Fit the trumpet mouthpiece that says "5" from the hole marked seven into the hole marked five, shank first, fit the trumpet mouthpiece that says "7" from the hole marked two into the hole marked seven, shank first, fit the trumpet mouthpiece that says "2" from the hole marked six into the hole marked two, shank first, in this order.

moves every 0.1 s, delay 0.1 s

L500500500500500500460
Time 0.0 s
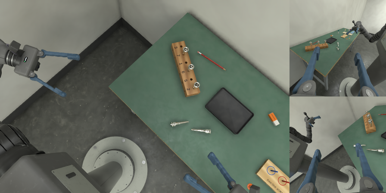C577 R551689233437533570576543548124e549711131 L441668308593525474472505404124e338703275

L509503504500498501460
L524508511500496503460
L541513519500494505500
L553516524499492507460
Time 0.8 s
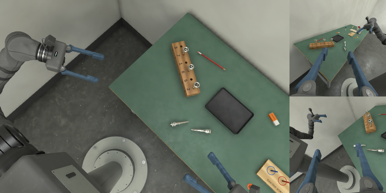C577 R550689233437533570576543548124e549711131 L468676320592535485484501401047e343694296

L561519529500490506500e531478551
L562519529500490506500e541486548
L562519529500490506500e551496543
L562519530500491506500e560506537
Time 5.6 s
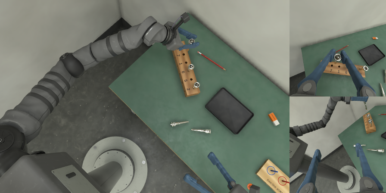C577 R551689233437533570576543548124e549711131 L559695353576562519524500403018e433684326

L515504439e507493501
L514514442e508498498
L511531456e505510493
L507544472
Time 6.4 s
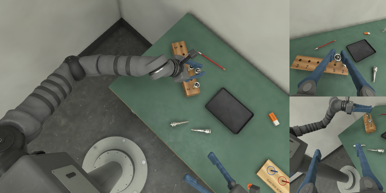C577 R551689233437533570576543548124e549711131 L565710329576562519524500403018e434690322

hold
hold
L500505500
L499510500
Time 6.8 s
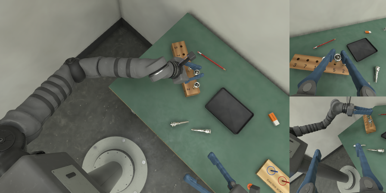C577 R551689233437533570576543548124e549711131 L565712328577562519523500403018e434691322

L499515500
L499516500
L500512500
hold
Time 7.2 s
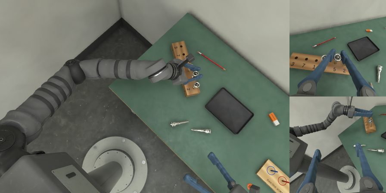C577 R551689233437533570576543548124e549711131 L565717328576562518523500403018e433693321

hold
L500500500
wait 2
L500508500
L500515500
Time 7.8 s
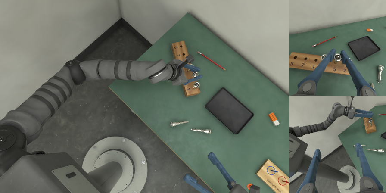C577 R551689233437533570576543548124e549711131 L565718329576562519524500403018e433694321

L500519500
L500515500500500500510
L500509500500500500509
hold
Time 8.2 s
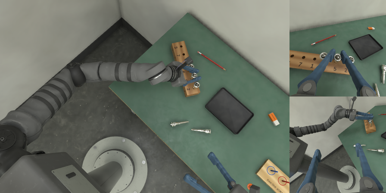C577 R551689233437533570576543548124e549711131 L565723329577562518523500403020e433696319

hold
hold
hold
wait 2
L500484500
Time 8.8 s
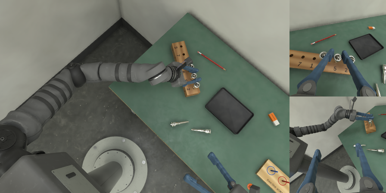C577 R551689233437533570576543548124e549711131 L565724328576562518523500403027e433696319

L500469498
L503461486
L506468472e512481507
L507487467e512482506
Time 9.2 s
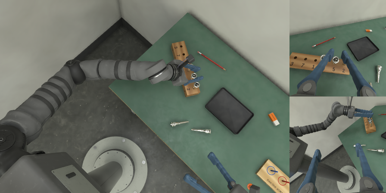C577 R551689233437533570576543548124e549711131 L566713325577562518523500403027e435692321

L506502473e508482507
L503509484e504487505
L502506493
hold
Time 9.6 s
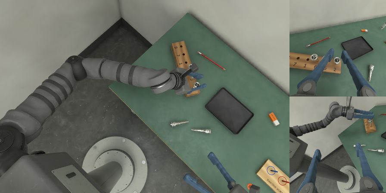C577 R551689233437533570576543548124e549711131 L567714318576562519524500403027e437687323

hold
hold
L500505500
L500511500e499501500
L500518500e498501500
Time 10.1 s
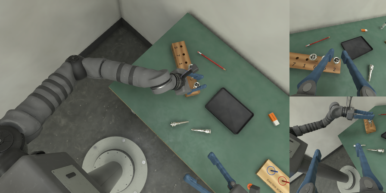C577 R551689233437533570576543548124e549711131 L567715318576562519524500403027e437687323

L500522500e498500501
L500520500e498500501
L500517500e499500501
hold
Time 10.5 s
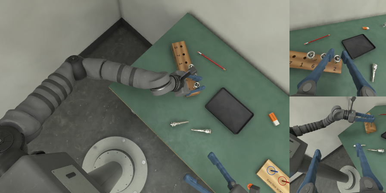C577 R551689233437533570576543548124e549711131 L567722318576562519524500403027e436687323

hold
hold
L500500500500500500473
hold
hold
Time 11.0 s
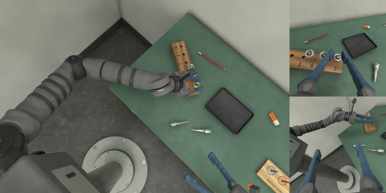C577 R551689233437533570576543548124e549711131 L567723318576562519524500403027e436687323

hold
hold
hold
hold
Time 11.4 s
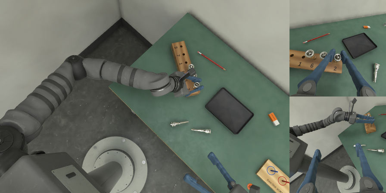C577 R551689233437533570576543548124e549711131 L567723318576562519524500403018e436687323

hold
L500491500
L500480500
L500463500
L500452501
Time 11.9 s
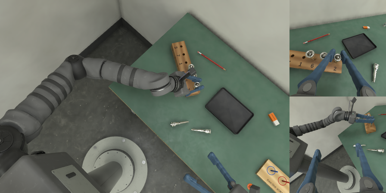C577 R551689233437533570576543548124e549711131 L567720318577562519524500403019e436685324

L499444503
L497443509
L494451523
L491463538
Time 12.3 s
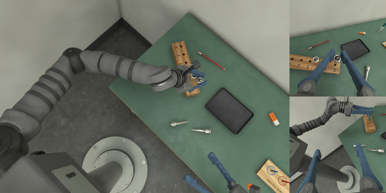C577 R551689233437533570576543548124e549711131 L567702319577562519524500403019e437674329

L488479552
L486490558
L485497561
L485500562
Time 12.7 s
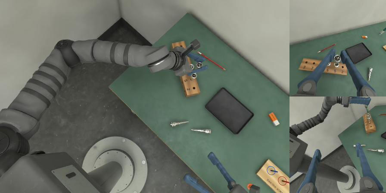C577 R551689233437533570576543548124e549711131 L563694336576562518523500403019e431670332

L485505561
L486513557
L489528544
L492541530
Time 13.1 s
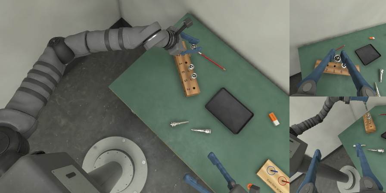C577 R551689233437533570576543548124e549711131 L558697356576562518523500403019e427671333

L496544514
L498536506
L500521501
L500510500
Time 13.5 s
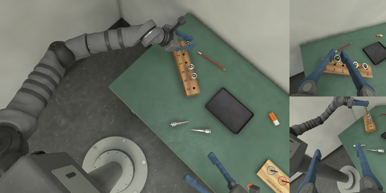C577 R551689233437533570576543548124e549711131 L557710361577562518523500403019e426677331

hold
hold
hold
L499501500
L498503501
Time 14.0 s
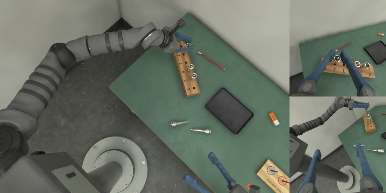C577 R551689233437533570576543548124e549711131 L557711361577562519524500403019e426677331

L497508501
L498512501
L499510500
L500506500
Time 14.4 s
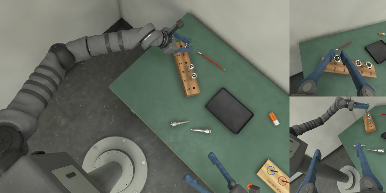C577 R551689233437533570576543548124e549711131 L556714362576562518524500403019e425679331

hold
L500500500
hold
hold
L500508500
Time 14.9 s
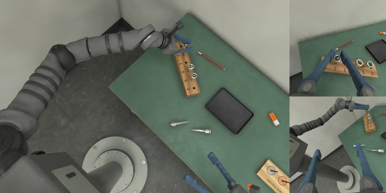C577 R551689233437533570576543548124e549711131 L556715362576562519524500403019e425679331

L500515500
L500519500
L500516500500500500521
L500509500
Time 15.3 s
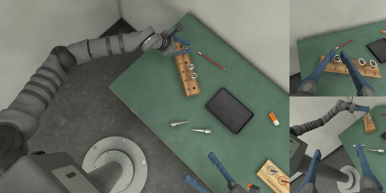C577 R551689233437533570576543548124e549711131 L556720362577562518523500403019e425681330

hold
hold
L500501500
hold
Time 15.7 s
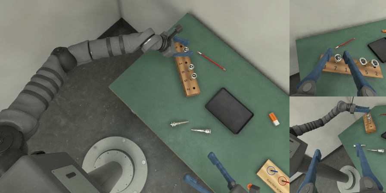C577 R551689233437533570576543548124e549711131 L556721362576562518523500403040e425682329

hold
hold
L500483500
L501467497
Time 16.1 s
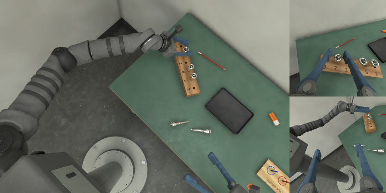C577 R551689233437533570576543548124e549711131 L556721362576562518523500403040e425682330

L504460483
L509469465500500500487
L513484449
L515497444500500501500
